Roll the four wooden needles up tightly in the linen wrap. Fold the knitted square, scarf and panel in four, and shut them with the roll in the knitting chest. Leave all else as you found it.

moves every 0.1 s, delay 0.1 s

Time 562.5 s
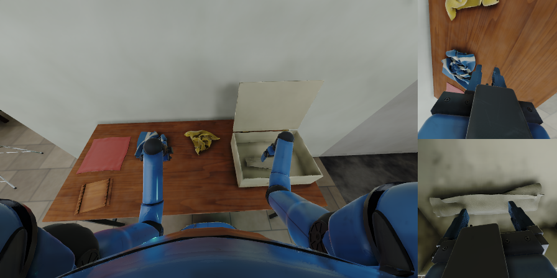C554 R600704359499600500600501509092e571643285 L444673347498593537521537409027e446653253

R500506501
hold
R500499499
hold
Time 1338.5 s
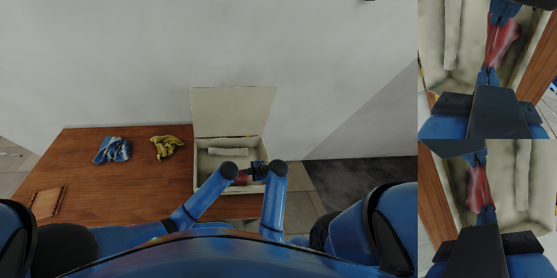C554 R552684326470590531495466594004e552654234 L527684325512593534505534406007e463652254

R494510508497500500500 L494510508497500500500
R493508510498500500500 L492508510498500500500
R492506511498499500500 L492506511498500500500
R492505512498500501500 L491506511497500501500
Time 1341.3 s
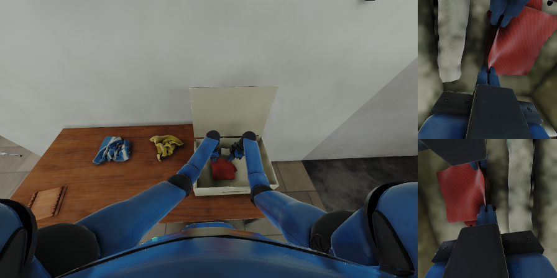C554 R534707359463592490495509600004e555645283 L509708357504600492505492401007e472634290

R499509507496500500500 L500508507495500500500
R500507505497500500500 L499506505
R500505504 L499504503
L500503501
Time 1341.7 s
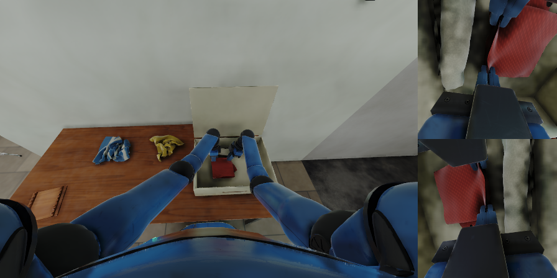C554 R533711362462591485495514599004e555640292 L508711360504599486505486401007e475624300

hold
hold
R500498497501500499500 L500498498501500500500
R500494493503500500500 L500493494503500500500
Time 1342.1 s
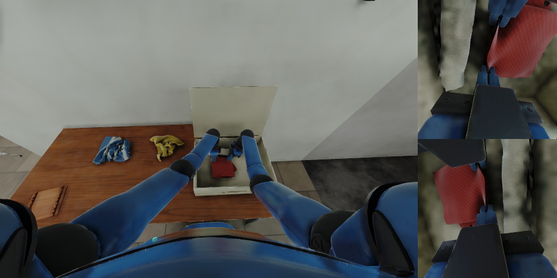C554 R534711361463592486495513599004e555641291 L509711360504599487505487401007e474626299

R499489488505500500500 L499489488505500500500
R499483483506500500500 L499484484506500500500
R499480480507500501500 L498480480507500501500
R499478480508500501500 L498478479508500501500
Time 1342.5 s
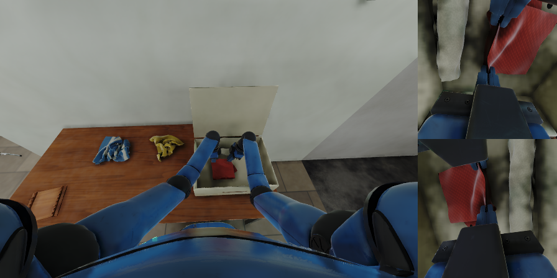C554 R533704355463593494495504600004e555648278 L508704354504600496505496400007e470638285

R498477481509500500500 L498478481509500500500
R497477482509500500500 L497477482509500500500
R496477483509500500500 L495476483509500500500
R496476484510500499500 L495476483509500499500
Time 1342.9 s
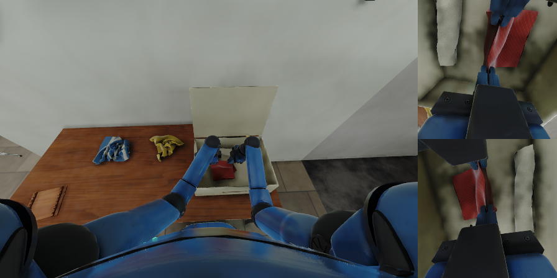C554 R532694347463593507495490599004e554652264 L507694346504599510505509401007e465646272

R496475484510500499500 L495476483510500499500
R496475484509500499500 L495475483510500500500
R495475484509500499500 L495474484509500500500
R495475485509500499500 L494475485509501499500
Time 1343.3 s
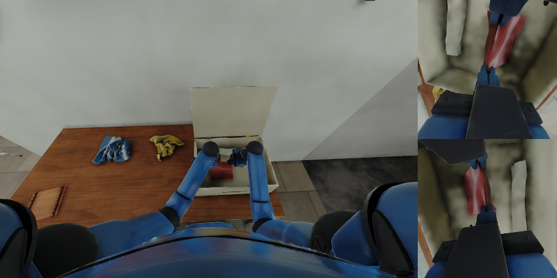C554 R530683340465591520495476597004e554654252 L505683339505597524505523403007e461651261

R494475486509500499500 L494475486509501499500
R493474487508500499500 L493474487508500499500
R493474488508501499500 L493473487508500499500
R493474488508501499500 L493473488508501499500
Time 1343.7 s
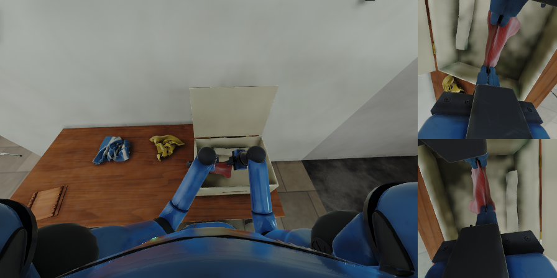C554 R527672335466589532495464593004e554654244 L502672333507593536505536407007e457653253

R493474488508501499500 L493474488508501499500
R493474488508501499500 L493474488508501499500
R493476489508500499500 L493476489508501499500
R495478491507500498500 L494478490507501499500
